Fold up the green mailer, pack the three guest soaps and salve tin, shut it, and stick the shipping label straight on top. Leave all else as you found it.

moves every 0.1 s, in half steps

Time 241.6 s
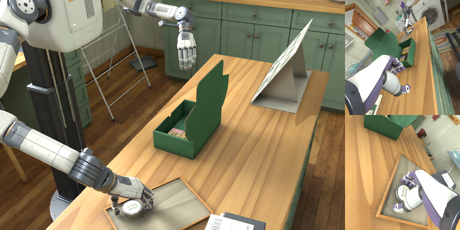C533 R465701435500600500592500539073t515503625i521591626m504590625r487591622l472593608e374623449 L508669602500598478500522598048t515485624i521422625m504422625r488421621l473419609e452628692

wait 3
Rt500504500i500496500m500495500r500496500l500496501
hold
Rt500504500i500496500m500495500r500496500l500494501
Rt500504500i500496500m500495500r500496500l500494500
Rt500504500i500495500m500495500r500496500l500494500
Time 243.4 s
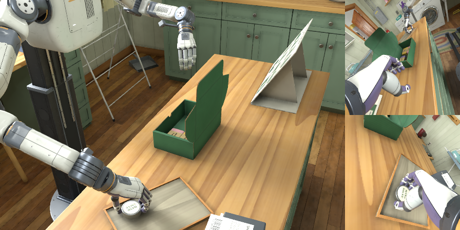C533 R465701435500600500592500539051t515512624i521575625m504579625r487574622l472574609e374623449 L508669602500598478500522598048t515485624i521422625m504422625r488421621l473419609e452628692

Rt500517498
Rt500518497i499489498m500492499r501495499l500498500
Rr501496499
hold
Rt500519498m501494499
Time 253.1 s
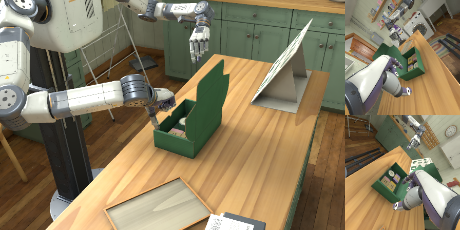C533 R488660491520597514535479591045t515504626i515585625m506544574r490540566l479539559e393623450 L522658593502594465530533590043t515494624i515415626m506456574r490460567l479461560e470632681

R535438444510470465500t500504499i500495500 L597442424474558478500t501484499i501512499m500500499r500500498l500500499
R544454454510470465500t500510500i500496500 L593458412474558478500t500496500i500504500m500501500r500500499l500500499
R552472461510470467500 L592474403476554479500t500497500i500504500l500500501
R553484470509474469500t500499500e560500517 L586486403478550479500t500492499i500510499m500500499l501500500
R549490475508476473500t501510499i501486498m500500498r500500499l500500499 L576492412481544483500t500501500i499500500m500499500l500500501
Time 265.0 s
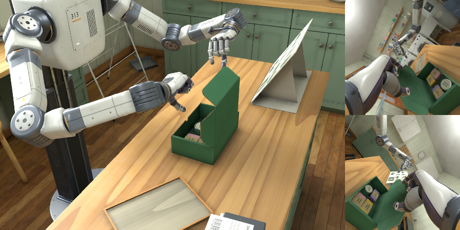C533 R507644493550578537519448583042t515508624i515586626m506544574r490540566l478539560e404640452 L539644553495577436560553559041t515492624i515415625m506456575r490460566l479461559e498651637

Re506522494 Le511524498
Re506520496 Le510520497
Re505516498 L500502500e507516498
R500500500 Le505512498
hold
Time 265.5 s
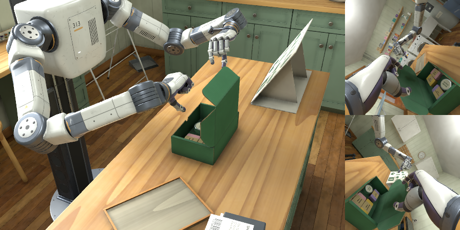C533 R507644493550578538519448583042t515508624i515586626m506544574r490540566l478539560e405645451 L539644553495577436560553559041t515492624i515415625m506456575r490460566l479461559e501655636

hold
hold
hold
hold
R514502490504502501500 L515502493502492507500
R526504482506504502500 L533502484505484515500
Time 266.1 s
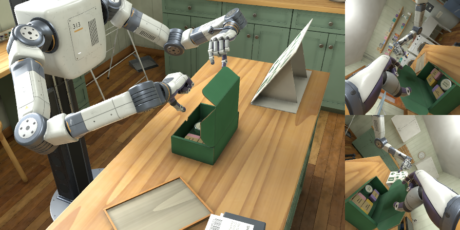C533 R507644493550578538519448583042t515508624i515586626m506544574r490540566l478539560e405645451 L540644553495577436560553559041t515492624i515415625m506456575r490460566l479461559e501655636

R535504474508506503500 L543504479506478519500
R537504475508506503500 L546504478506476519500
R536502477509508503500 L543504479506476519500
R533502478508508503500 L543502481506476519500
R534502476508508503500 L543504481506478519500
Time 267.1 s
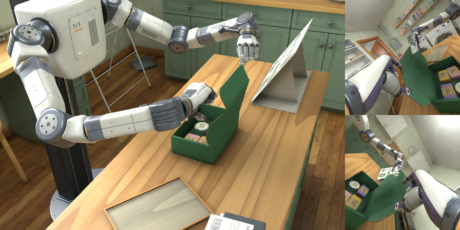C533 R523645482552574544529437572042t515508624i515585626m506544574r490540566l478539560e418646457 L560646543492581442516559579041t515492624i515415625m506456575r490460566l479461559e505649627

R495526479551502476500 L508528496500488513500
R489526483554502475500 L501530498500488513500
R482528502538504484500 L489526502503486516500
R477526522520506497500 L476520506508482520500
R470514532507508505500 L467516509511478523500
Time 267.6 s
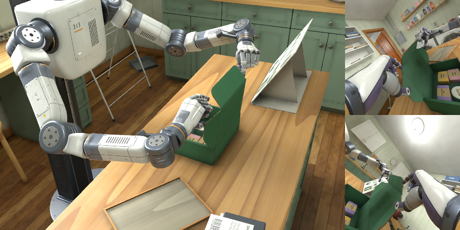C533 R521650481563545564519412544041t515509624i515585626m506544574r490540566l478539560e414659464 L560652543488581442497558582041t515492624i515415625m506456575r490460566l479461559e502655630

R464510534502510507500 L461512507510476525500
R466510537504510508500 L462516506511474529500
R472514537506512508500 L465520502509470535500
R488512534511516510500e451520501 L479520499507462541500e478516537
R503506529514522514500 L490516492503458544500e484512528
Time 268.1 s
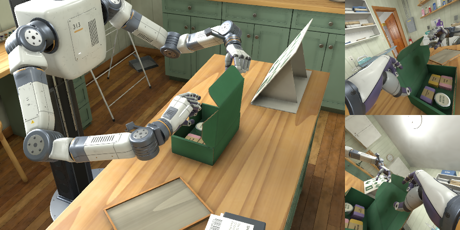C533 R514653488565547560527412539041t515508624i515585626m506544574r490540566l478539560e400666464 L551656545482582446468547582042t515492624i515414625m506456575r490460566l479461559e497660640

R510502525517526517500 L497510490501454545500e487510519
R512502526515526516500 L497512486501454545500
R519500530510520514500 L495510477502458541500
R523498531505514510500 L493508472503466533500
R520498522502506507500 L494508476503480520500
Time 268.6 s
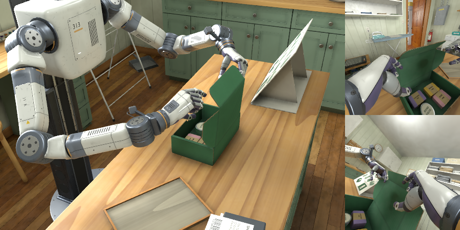C533 R518653495570549553544413523041t515508624i515585626m506544574r490540566l478539560e396666463 L550657541475575439428527564042t515492624i515414625m506456575r490460566l479461559e494662641

L498504487501492509500
R502500501 L501500498
hold
hold
hold
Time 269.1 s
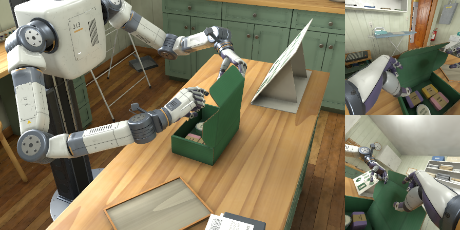C533 R519653497570550552546414521041t515508624i515585626m506544574r490540566l478539560e397666463 L549658539474574438422522559042t515492624i515414625m506456575r490460566l479461559e494663640

hold
L503502499
hold
hold
hold
R487496478 L480510514519494494500
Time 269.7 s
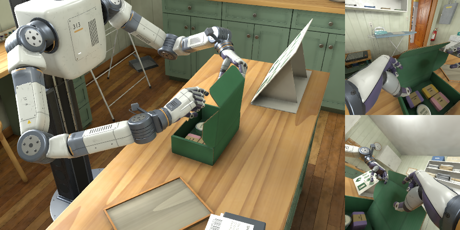C533 R519653497569550552546414521041t515508624i515585626m506544574r490540566l478539560e397666463 L549659539474574438422522559042t515492624i515414625m506456575r490460566l479461559e494663640

R471490456 L462520529541488487500
R460484439 L449528537555484483500
R464480440497496503500 L450532533555484482500
R495474443486482514500e519436454 L462550524555484483500
R530464447475468527500e573402445 L476566513550484484500
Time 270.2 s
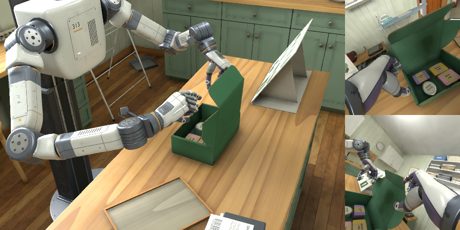C533 R513648483563556554549418529041t515508624i515585626m506544574r490540566l478539560e392661458 L539668548492596473417508555042t515492624i515414625m506456575r490460566l479461559e496659645

R552458451468460535500e616382454 L484580503548486485500
R555462460466460537500 L487578500543488488500
R545470486473468522500 L489562500531492490500
R537484515485480507500 L493544502517494495500
R528500535494492498500 L496530501507498498500
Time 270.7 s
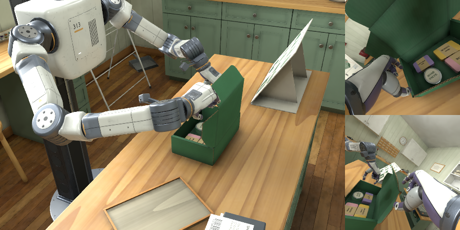C533 R523643478537576553552436556041t515508624i515585626m506544574r490540566l478539560e418639453 L538683549501600498413502549042t515492624i515414625m506456575r490460566l479461559e496661639

R526504539498498495500 L498520499
R524510538 L501514498
R523512536501498496500 L500516500
R521512531500494487500 L500518500t501499500
R517512525498488476500 L501520503t502499501
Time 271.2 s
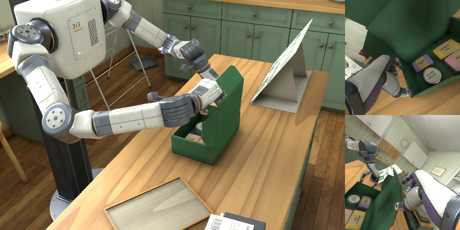C533 R529644488540574554545433559041t515508624i515585626m506544574r490540566l478539560e423642458 L537685549501600499413501549042t514493624i515414625m506456575r490460566l479461559e496662638

R508512518493478461500 Lt502498501
R505514510490474452500
R513514500481480446500e520512522
R526516492475494446500e512510515
R534518489467504450500e502508507
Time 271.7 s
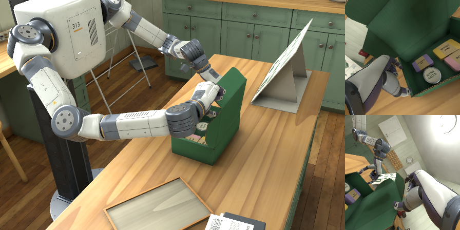C533 R532647489561561550509432573041t517509624i515585626m506544574r490540566l478539560e427646463 L537685549500600499413501549042t515492624i515414625m506456575r490460566l479461559e496662638

R532522492459510455500 Lt501497500i499501500
R526522499450510463500t496499500
R518522504441508470500
R510522508437506475500t494497500
R506522508436506477500 Li501500500
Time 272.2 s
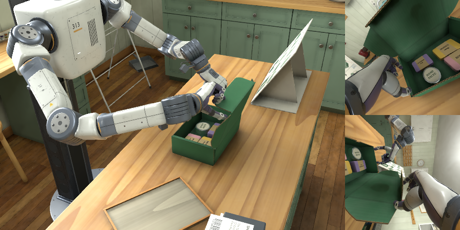C533 R537651488580557518500470595038t517511625i514585625m506544574r490540566l478539560e424647461 L537685549500600499413501549042t515492624i514414625m506456575r490460566l479461559e496662638

R505524510435508479500t494495500 Lt502497501
R503524510439508480500 Li501501500
R504518506460506488500t497495499 L502518501
R504512501t498495499i502501500
hold
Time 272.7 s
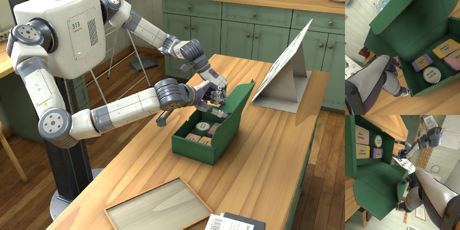C533 R537653489587549496503503600041t513508624i514585625m506544574r490540566l478539560e419646458 L537685549500600499413500549041t515492625i515415625m506456575r490460566l479461559e496662638

Rt500496500i502502500 Li499500500
hold
R505506498503498503500
R506502494524496511500t501497500i502501500
R506494489546494519500i502501500e517500510 Lt501498500
R502486488558492529500t502498500 L502514501
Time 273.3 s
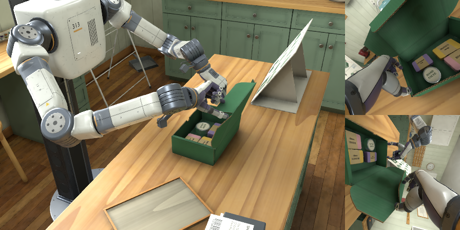C533 R537652489583555508500485599043t513507624i516587625m506544574r490540566l478539560e421647459 L537685549500600499413500549041t515492624i515415625m506456575r490460566l479461559e496662638

R494480492556492535500t502498500 L502510501
R481472500547494547500t503498500 L502500501
R467468503539496557500i500498500 L503486503t502498500i501499500
R464466489532500552500 L512458521
R464472470529508542500 L521430543499502497500t500501500
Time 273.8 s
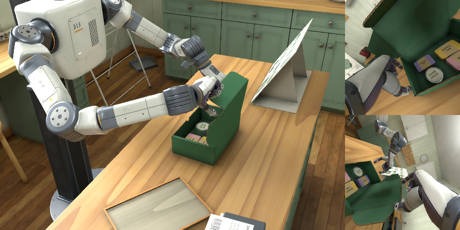C533 R530646488558575532511454588043t516507624i516586625m506544574r490540566l478539560e425641459 L539680551501600499413501549040t517490624i515414625m506456575r490460566l479461559e496661639

R468482459525512530500 L531412556495512496500t499502500
R474486459520512520500t499500500i499499500e477490481 L537408551489524494500t498502500
R487494472513508511500t499502500 L540422531482542491500
R495498485 L538444512478554490500
L536460496474560489500
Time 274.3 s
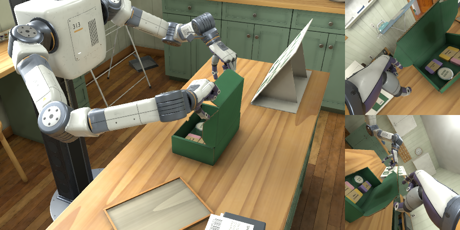C533 R525644481551578537523446581042t515507624i515585625m506544574r490540566l478539560e421639455 L547662559505599487432513572041t515492624i515414625m506456575r490460566l479461559e499652651

R501500498 L534462493474562489500
R499500496 L535460491473562486500
R499500496500502500500 L535460491473562486500
L537462492473562486500
R499502497502500501500 L537462492473562486500
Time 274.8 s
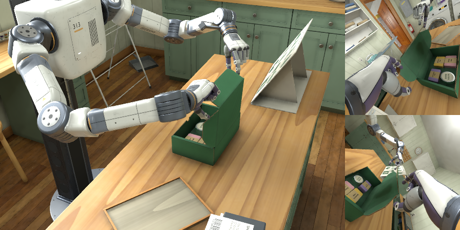C533 R525644481551578537524446581042t515508624i515585625m506544574r490540566l478539560e421639455 L556652556502593464478536591041t515492624i515414625m506456575r490460566l479461559e500649652

L537462492473564486500
R499500496 L540464484475560487500
R499500496503500499500 L549472452480546491500
R500500494503502499500 L554480420487530493500
L540492429495516496500
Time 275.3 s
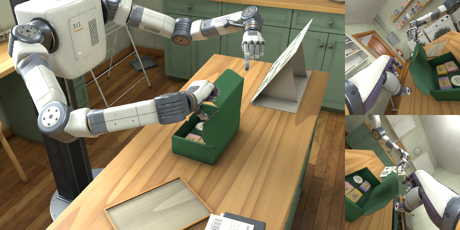C533 R525644480551577538524444580042t515508624i515585625m506544574r490540566l478539560e421639455 L565645547493586449514551585041t515492624i515414625m506456575r490460566l479461559e509641630

R499500496
hold
L500500506
hold
hold
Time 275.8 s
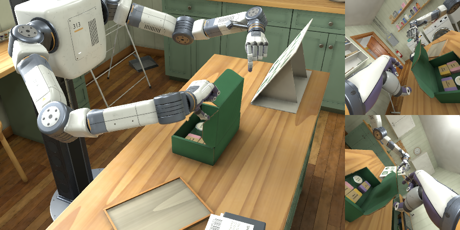C533 R525644480551577538524444580042t515508624i515585625m506544574r490540566l478539560e421639455 L567645543492586449517551584041t515492624i515414625m506456575r490460566l479461559e511638624

hold
R499502497 L499502497
hold
hold
R501500498
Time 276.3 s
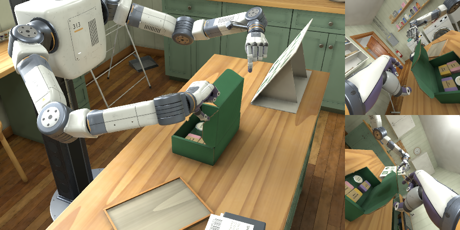C533 R525644479551577538524444580042t515508624i515585625m506544574r490540566l478539560e421639455 L567645543492586449517551584041t515492624i515414625m506456575r490460566l479461559e511638624

hold
hold
R503510499510500497500 L491508490494496506500
R505520498523502495500 L483516481488492510500
R501530490540500489500 L485528482489488513500
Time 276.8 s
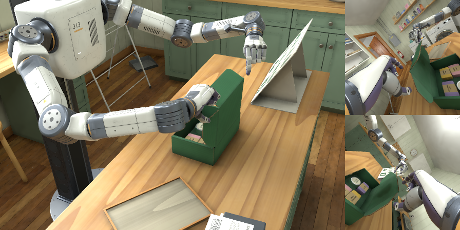C533 R525646479553572545523436574042t515508624i515585625m506544574r490540566l478539560e421641456 L565647541490583445512556582041t515492624i515414625m506456575r490460566l479461559e509641625

R494528487552500480500 L493530491493488513500
R483526494547504483500 L489530500501486515500
R476522508535506491500 L481524506506482519500
R470512525514508503500e448536496 L471518511510480520500
R468508535503512510500e437524486 L464514513513478524500
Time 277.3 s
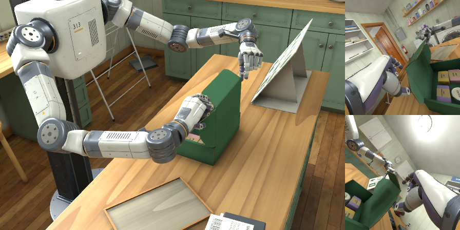C533 R521650481560553560520417553042t515508624i515585625m506544574r490540566l478539560e415655461 L561653541486583446492553584041t515492624i515414625m506456575r490460566l479461559e505649630

R469510540500514513500 L461516509513474530500
R471512540504516512500 L462518506512468538500
R483510536510520514500 L473518499508462543500t501500500
R497506533514524515500t500501500 L483514494507456547500
R508502531515526518500 L491514490504452548500t502500500
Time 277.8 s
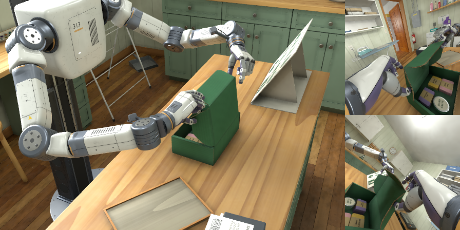C533 R517652489563557553538418543042t514508624i515585625m506544574r490540566l478539560e401659459 L554656542475581447452537580042t513492624i515414625m506456575r490460566l479461559e501654640

R513502528515526518500 L494512487504450548500t503499500
R520500533512522515500t502501501 L494510476503456544500e499500510
R526500535509514510500 L492510469504464537500t504499500
R520500526504508506500 L495506477503478522500
Rt502501500 L498502489
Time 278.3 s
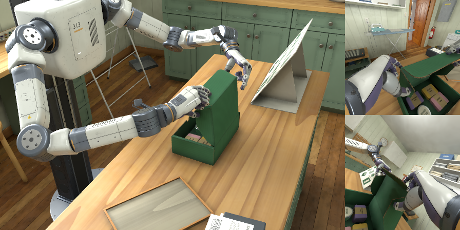C533 R522652496564560549551420531041t515508625i515585625m506544574r490540566l478539560e400658458 L552659537468574441423516562041t515492624i515414625m506456575r490460566l479461559e500654642

Lt504500500
hold
R500500500
hold
R495504507491492501500e505488493 L493502502495498496500
R486512516476480502500e512474485 L482504508489498490500
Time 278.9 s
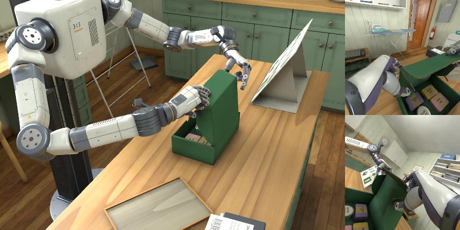C533 R521653496563560548551420533041t515509624i515585625m506544574r490540566l478539560e400658457 L552658537469574440423518562041t515492624i515414625m506456575r490460566l479461559e500655642

R474520525467472499500 L469510515484500479500
R466528530470470494500 L464516519480500472500
R464534530477474487500 L460520522480500467500t503500501
R463540527480478480500 L460524522481500464500
R463542525481484476500i501499501 L461526520482500462500
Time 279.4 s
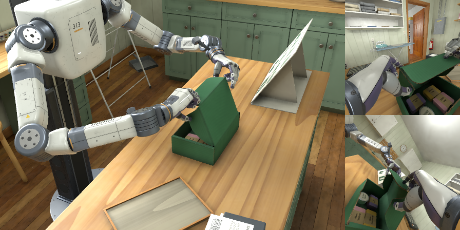C533 R513659501558567546536428559041t515508624i515586625m506543574r490540566l478539560e399657457 L544662541486570430430544557041t516491625i515414625m506456575r490460566l479461559e489663653

R463544525481484476500 L463530521480498461500t501500500
R468546525480484478500 L464532519480496461500
R473548522480484480500e483518511 L467536516483496460500
R476552519479486482500i500498500m500500502 L467540514485494459500e435538515
R479552516478486484500 L473540511484492460500t501501499e407570480
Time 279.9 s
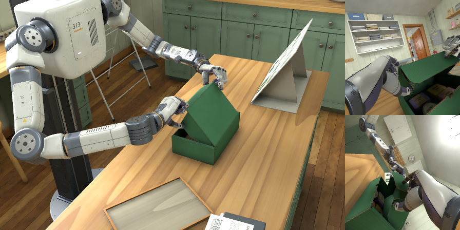C533 R505670506566562543513435575042t515508624i515586626m506543573r490540566l478539560e394663460 L536670545513558419451574546041t516491625i515414625m506456575r490460566l479461559e475670662

R484546515481488487500 L477534511487492466500e392586451
R492528510490492492500t502502499m500501503 L487520506t500501500e424560456
Le468524478
Ri500501500 L503502499
R504504501 L502504501500500500500
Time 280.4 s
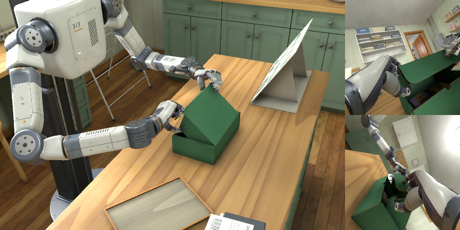C533 R503674508567562542507439579041t516508624i515585626m506544574r490540566l478539560e392665461 L534673546522552417459582541042t515492624i515414625m506456575r490460566l479461559e461681655

hold
Rt502502501m499500502 Lt501499500
L501500498t502499500
hold
Rm500500501 L503500499505506498500
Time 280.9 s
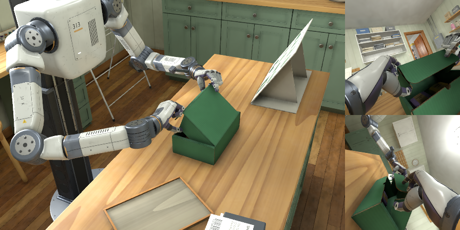C533 R503674508567562542507440579041t517508624i515585626m505544575r490540566l478539560e392665461 L534673546522552417460582541042t515492624i515414625m506456575r490460566l479461559e461681655

L504500501520520490500t503499500
L505500504536532483500
Rm501499500 L506500506545538480500t503500500
L506502506545538480500
L504500506545538480500
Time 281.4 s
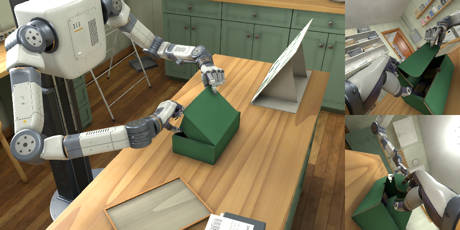C533 R503674508567562542507440579041t517508624i515585626m506543575r490540566l478539560e392665461 L534674548511573432486568572042t518492624i515414625m506456575r490460566l479461559e476671660

R501504496 L503502503538534484500
R497502490 L501502503525522490500t498500500i500502500
R493500483t501502500 Lt497500500i500503500
R490496481500500500500 Li500504501
R486492480m499500499 Li501504501
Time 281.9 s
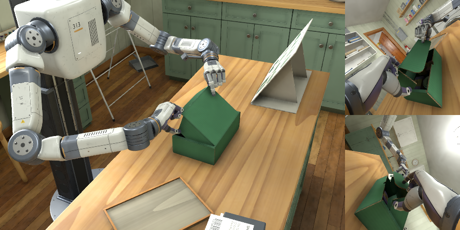C533 R502674506567562542507440579041t518510624i515587626m507543575r490540566l478539560e391664460 L534674549507582443500558582043t516492624i514412625m506456575r490460566l479461559e484665659

R481486481t498500500 Li501505501
R480478480501504503500t497499500i500498500
R478474484506512506500 Li501505500
R481472487512526513500
R487478493520542522500
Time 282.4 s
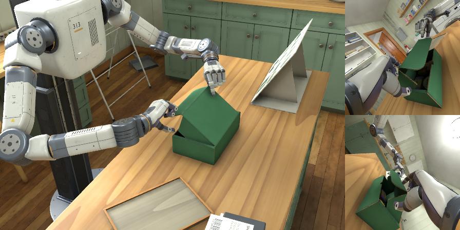C533 R497669501567564537519436575040t515509624i515585626m506543574r490540566l478539560e384661457 L534674549507581442500558582042t515492624i515414625m506456575r490460566l479461559e484665659

R494482498522550527500e452458468 Li501505500
R497486501521546524500e465446462 Le502496505
R499486502520542522500
R500488500517536519500
R500490500514530514500e501426462
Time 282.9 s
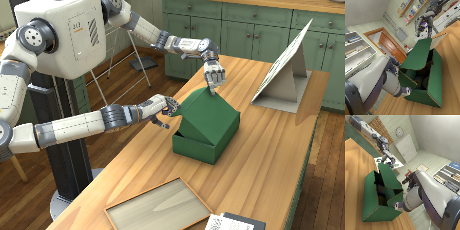C533 R497666501565572524555434551040t515509624i515585626m506543574r490540566l478539560e377647448 L534674549507582443500558582041t515492624i515415625m506456575r490460566l479461559e485664659

R497490501511520510500e500458481
R496492505511516510500e495502502
R499492502509518510500e492534516
R501496498509520510500e491550524
R501494498509520510500
